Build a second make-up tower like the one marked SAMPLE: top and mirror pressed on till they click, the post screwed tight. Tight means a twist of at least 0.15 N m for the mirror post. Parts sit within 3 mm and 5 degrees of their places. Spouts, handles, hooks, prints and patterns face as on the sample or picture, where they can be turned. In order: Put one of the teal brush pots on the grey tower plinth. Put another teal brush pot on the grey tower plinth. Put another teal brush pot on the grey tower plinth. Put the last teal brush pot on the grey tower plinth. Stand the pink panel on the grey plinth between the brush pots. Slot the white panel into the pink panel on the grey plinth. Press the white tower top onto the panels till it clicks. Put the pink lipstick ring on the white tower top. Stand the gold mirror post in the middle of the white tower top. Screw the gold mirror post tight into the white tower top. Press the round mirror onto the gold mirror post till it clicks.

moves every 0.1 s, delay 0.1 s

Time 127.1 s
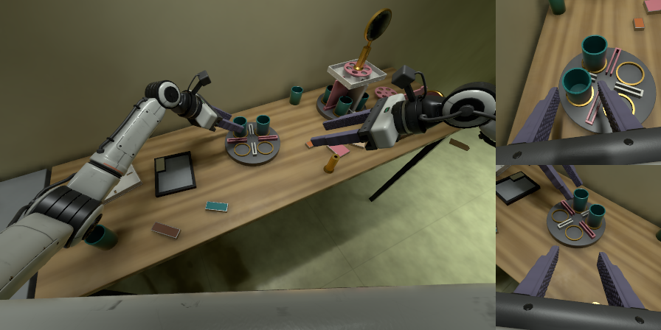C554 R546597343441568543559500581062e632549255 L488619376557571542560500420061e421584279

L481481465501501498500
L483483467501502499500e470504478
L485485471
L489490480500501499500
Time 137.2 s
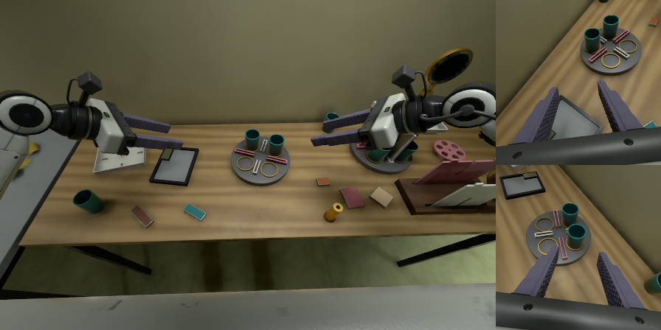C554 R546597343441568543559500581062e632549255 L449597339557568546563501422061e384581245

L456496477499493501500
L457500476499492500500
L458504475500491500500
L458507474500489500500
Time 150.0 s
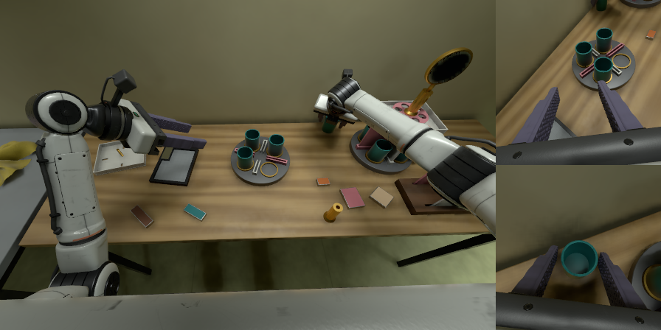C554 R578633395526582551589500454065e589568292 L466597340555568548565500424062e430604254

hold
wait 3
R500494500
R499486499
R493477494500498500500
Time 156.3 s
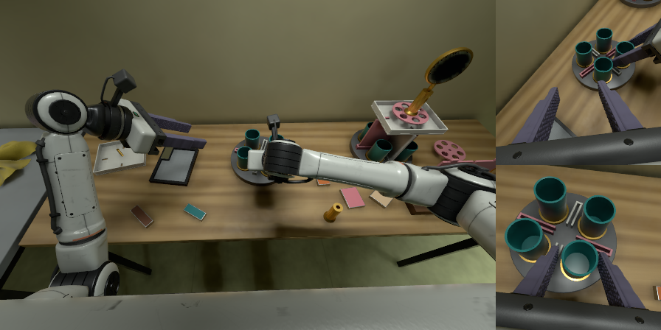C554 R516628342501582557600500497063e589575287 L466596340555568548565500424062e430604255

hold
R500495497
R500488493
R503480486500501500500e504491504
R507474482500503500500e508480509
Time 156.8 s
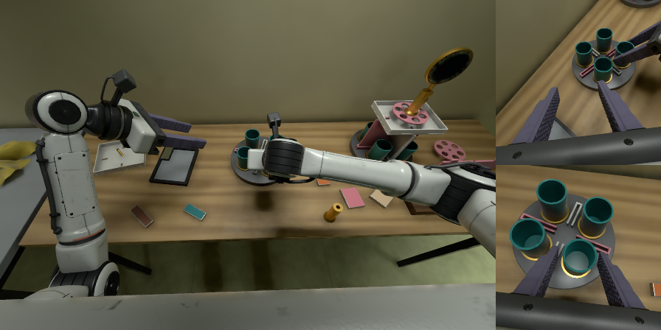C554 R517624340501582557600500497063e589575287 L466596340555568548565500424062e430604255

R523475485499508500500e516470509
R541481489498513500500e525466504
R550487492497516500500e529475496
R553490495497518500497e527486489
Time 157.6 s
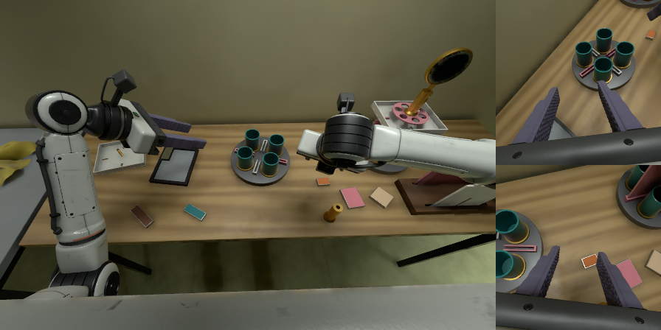C554 R553611332523584549590500457060e609558284 L466597340555568548565500424062e430604255

R552495498499517500500
R551495499499517500493
R551496499499518500500
R552496498499518500500e517487481
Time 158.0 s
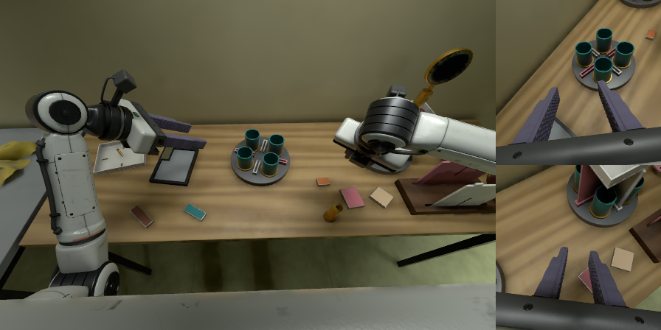C554 R576609332534585540576500435034e620554274 L466597340555568548565500424062e430604255

R552494498499518500500
R551494499500517500500
R550494499500517500500
R550494498500518500500
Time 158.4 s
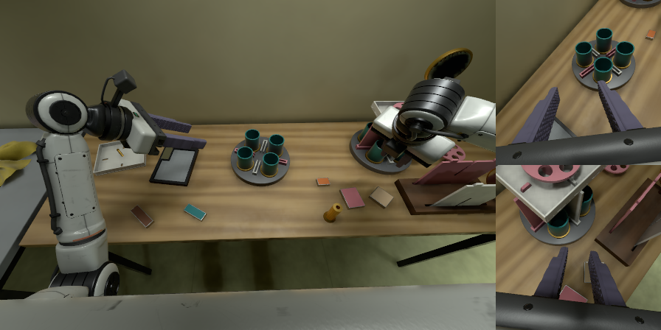C554 R599607332543586529555500417034e627549265 L466597340555568548565500424062e430604254

R549494497500518500500
R549495497500517501500
R549495497500517500500
R548494497500517500500
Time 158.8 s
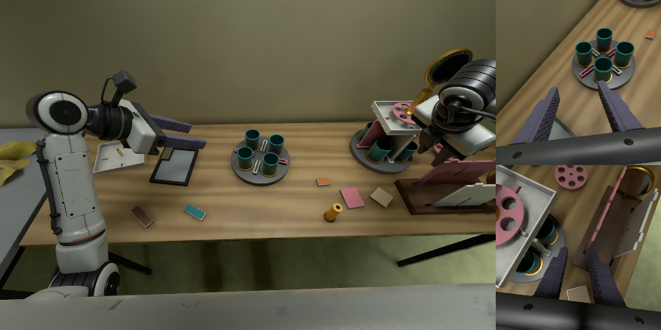C554 R621604331548587516531500405034e631546259 L466597340555568548565500424062e430604254

R545495497500516500500
R540495497500514500500
R528497498500510499500
R516498499500506499500
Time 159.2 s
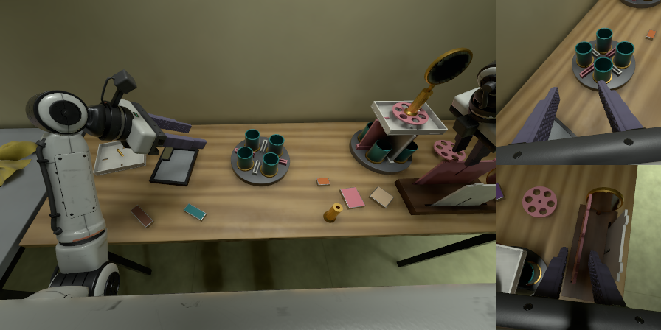C554 R640602330549587504508500400034e633544256 L466597340555568548565500424062e430604254

R507499500500503499500
hold
hold
hold
hold
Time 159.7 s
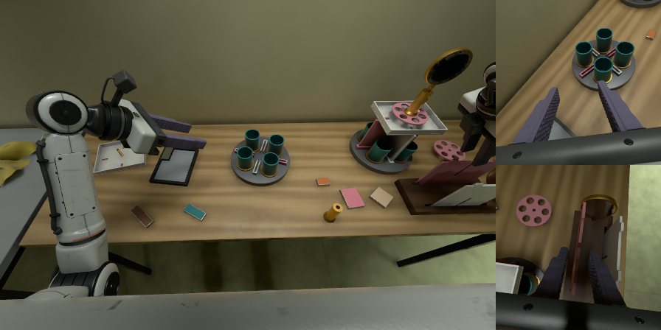C554 R643602329550586502504500400034e633544257 L466597340555568548565500424062e430604254

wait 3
R502505500
R505511500
R510518500500500501500
R514524500
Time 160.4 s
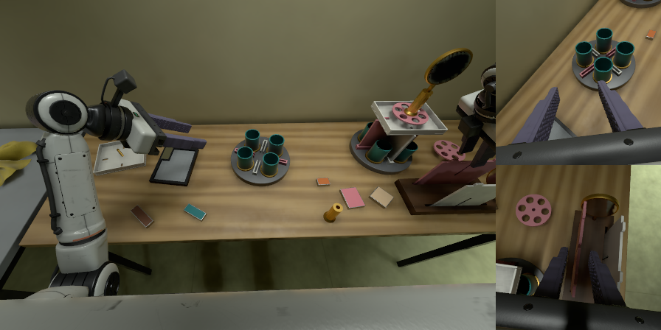C554 R644604329550586502504500400034e633545257 L466597340555568548565500424062e430604254

R514525500
R512522500501500500486
R509516500
R506511500
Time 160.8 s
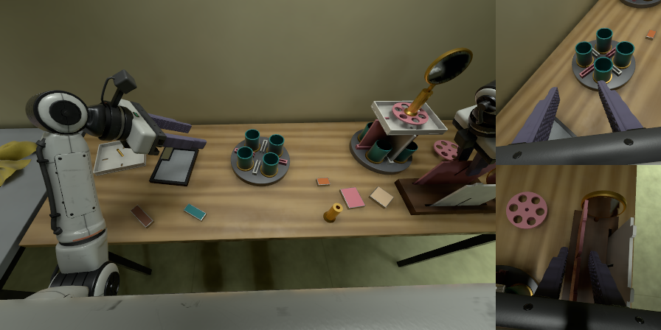C554 R650615330550587502504500400034e633547255 L466597340555568548565500424062e430604254

hold
R500501500
R500500500500500500480
R500500500
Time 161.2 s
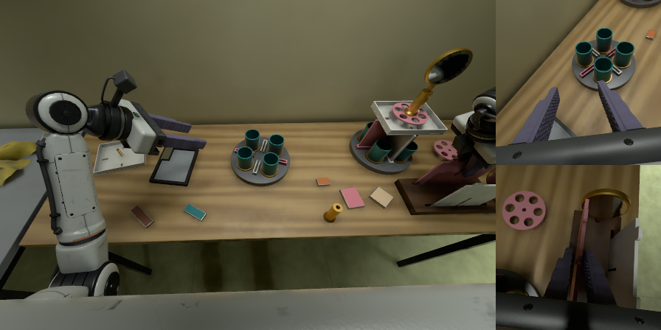C554 R651617330550587502504500400020e633547255 L466597340555568548565500424062e430604254

hold
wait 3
R500494500
R500488500
R500482500
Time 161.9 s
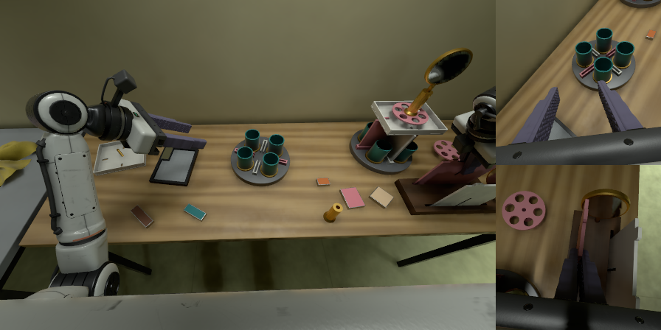C554 R651617330550587502504500400005e633547255 L466597340555568548565500424062e430604254

R499478500e502491499
R493477499500496500500
R485478498500492500500
R475479496499488500500
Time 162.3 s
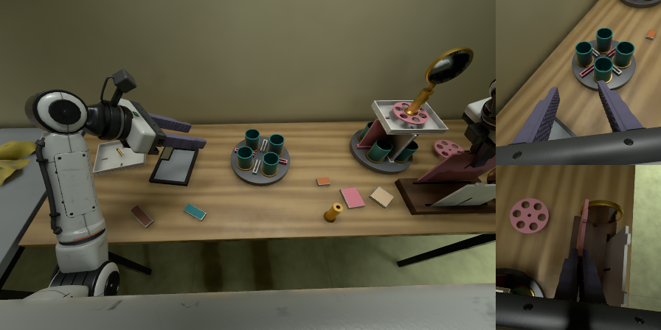C554 R650607329549587504507501400005e634543254 L466596340555568548565500424062e430604255

R468479495499484500500 L500500500
R464479495500483500500
R463481495500482500500
R463482495499482500500
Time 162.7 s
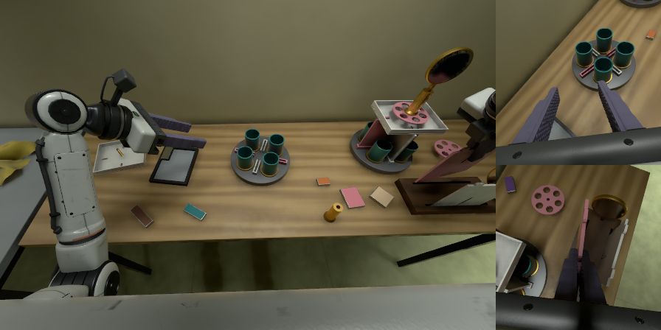C554 R637598327548587515529500404005e636540249 L466596340555568548565500424062e430604255

R464483496499482500500
R465484496499482500500
R466485497499482501500
R467486498499482501500
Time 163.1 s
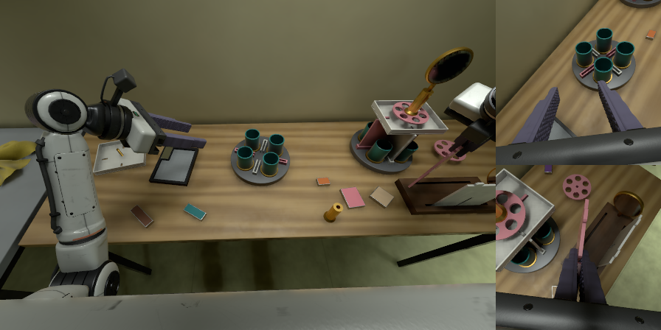C554 R620590325542587527554499416005e636538247 L466596340555568548565500424062e430604255

R468488499499482501500
R470489500499482501500
R471490501499482501500
R472491501499482501500
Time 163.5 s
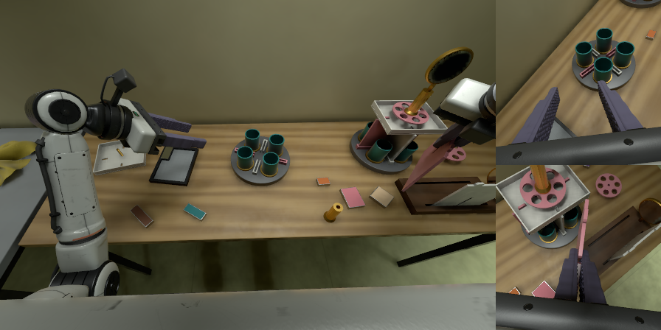C554 R606585324533587536575499434005e636537247 L466596340555568548565500424062e430604255

R473492502499482501500
R474493503499482501500
R474494504500482501500
R475495505500483500500
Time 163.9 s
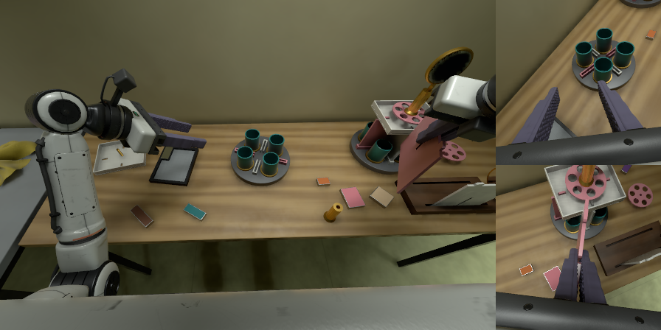C554 R594581325521588542591499458005e636537249 L466596340555568548565500424062e430604255

R474496505499482500500e499498507
R473497506499482501500
R473498507500482501500
R472500508500482500500
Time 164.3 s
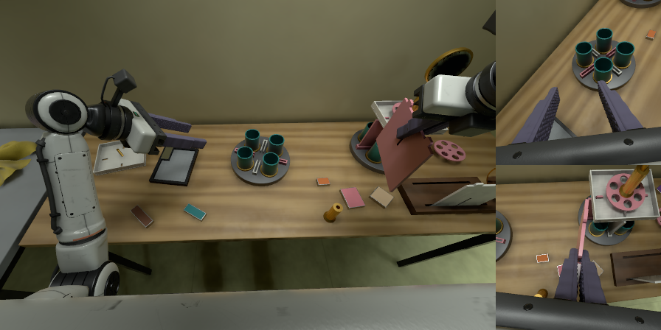C554 R583580327508589545599499484005e635537252 L466597340555568548565500424062e430604255

R472500509500482500500
R472500510501482501500
R472501510501482501500
R471502510501482501500
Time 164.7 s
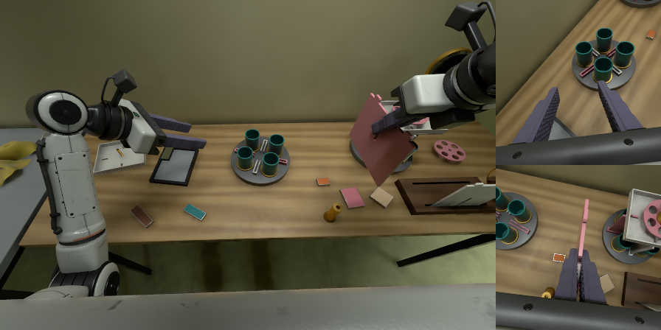C554 R570580331495589546599499513005e633539258 L466597340555568548565500424062e430604254

R470502511501482500500
R470503512501482500500
R469504511501482501500
R468505511501482501500
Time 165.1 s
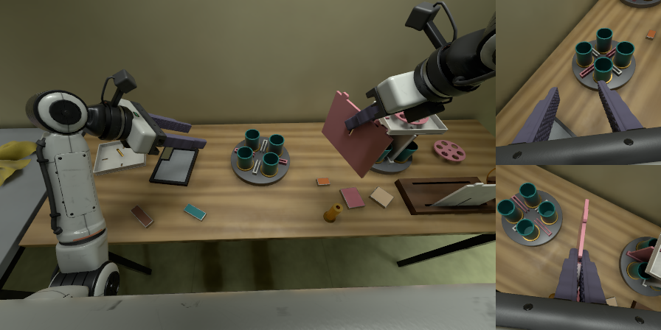C554 R557581336482588544592499540005e629542265 L466597340555568548565500424062e430604255

R467505512501482501500
R466506513501482501500
R466507513501482501500e482504522
R465508513500482500500
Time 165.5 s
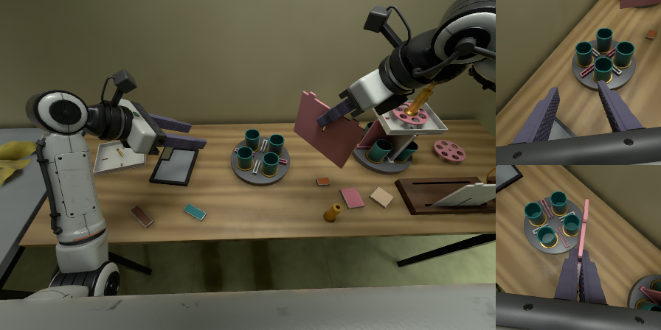C554 R542584341469587537577500564005e622546274 L466597340555568548566500424062e430604255

R464509513501483500500
R463510513501483501500
R463510514501482501500
R463512514500482500500
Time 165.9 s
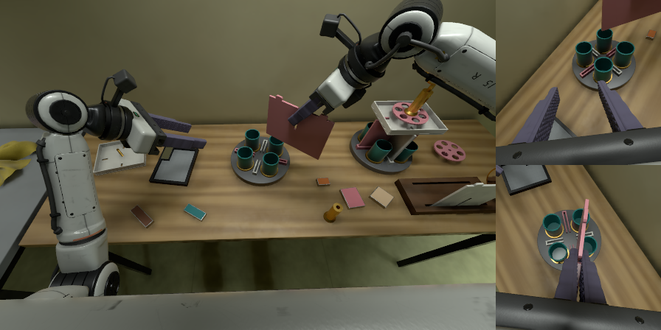C554 R526588347460587528557500582005e612548285 L466597340555568548566500424062e430604255

R464515513501483500500
R470518511501485501500
R478522508501489501500
R488526505501494500500
